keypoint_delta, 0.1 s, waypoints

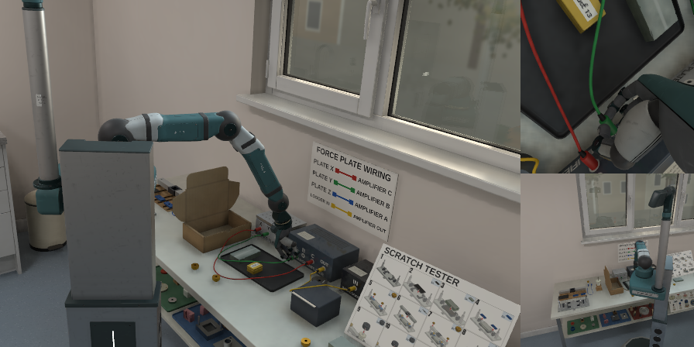R 185 972 1676, 66 68 -32, -43 69 58, 2, tips 18 35 106, 19 58 108, 7 45 63. Base. Camera 1012, 2 36 93, 100 -6 0

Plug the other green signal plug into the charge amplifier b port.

R502507502497503502501497497t500503499i500496497m500500500 B500500500
